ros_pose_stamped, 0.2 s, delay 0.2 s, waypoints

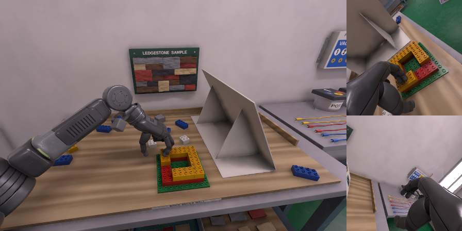R 444 -371 359, 49 -18 -85, 80 -30 52, 50, tips 15 14 124, 24 79 125, 7 79 125, -10 40 66, -22 39 59. L 560 79 72, 1 5 -100, -17 98 5, 48, tips 15 -14 124, 23 -76 125, 6 -77 124, -10 -41 65, -21 -40 59. Base. Camera 170 2 428, 88 4 -48, 4 -100 -1
right_pose: {position: {x: 0.4440, y: -0.3706, z: 0.3590}, orientation: {x: 0.791, y: 0.548, z: 0.157, w: 0.222}}
right_gripper: {position: 0.0501}
right_thumb: {thumb_x: 0.0146, thumb_y: 0.0142, thumb_z: 0.1239}
right_index: {index_x: 0.0241, index_y: 0.0793, index_z: 0.1254}
right_middle: {middle_x: 0.0067, middle_y: 0.0791, middle_z: 0.1252}
right_ring: {ring_x: -0.0099, ring_y: 0.0399, ring_z: 0.0657}
right_little: {little_x: -0.0216, little_y: 0.0394, little_z: 0.0593}
left_pose: {position: {x: 0.5605, y: 0.0789, z: 0.0721}, orientation: {x: -0.083, y: 0.996, z: 0.025, w: 0.007}}
left_gripper: {position: 0.0475}
left_thumb: {thumb_x: 0.0152, thumb_y: -0.0137, thumb_z: 0.1244}
left_index: {index_x: 0.0233, index_y: -0.0758, index_z: 0.1246}
left_middle: {middle_x: 0.0061, middle_y: -0.0767, middle_z: 0.1235}
left_ring: {ring_x: -0.0099, ring_y: -0.0407, ring_z: 0.0654}
left_little: {little_x: -0.0214, little_y: -0.0398, little_z: 0.0586}
base: {forward: 0.0000, left: 0.0000, turn_left: 0.000}

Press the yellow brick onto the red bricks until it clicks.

right_pose: {position: {x: 0.4455, y: -0.3706, z: 0.3591}, orientation: {x: 0.791, y: 0.548, z: 0.156, w: 0.221}}
right_gripper: {position: 0.0500}
right_thumb: {thumb_x: 0.0147, thumb_y: 0.0143, thumb_z: 0.1240}
right_index: {index_x: 0.0242, index_y: 0.0797, index_z: 0.1255}
right_middle: {middle_x: 0.0067, middle_y: 0.0799, middle_z: 0.1255}
right_ring: {ring_x: -0.0100, ring_y: 0.0399, ring_z: 0.0655}
right_little: {little_x: -0.0211, little_y: 0.0396, little_z: 0.0583}
left_pose: {position: {x: 0.5596, y: 0.0819, z: 0.0713}, orientation: {x: -0.081, y: 0.996, z: 0.048, w: -0.003}}
left_gripper: {position: 0.0537}
left_thumb: {thumb_x: 0.0143, thumb_y: -0.0137, thumb_z: 0.1244}
left_index: {index_x: 0.0243, index_y: -0.0824, index_z: 0.1256}
left_middle: {middle_x: 0.0061, middle_y: -0.0824, middle_z: 0.1265}
left_ring: {ring_x: -0.0100, ring_y: -0.0408, ring_z: 0.0650}
left_little: {little_x: -0.0214, little_y: -0.0388, little_z: 0.0595}
base: {forward: 0.0001, left: -0.0004, turn_left: 0.000}
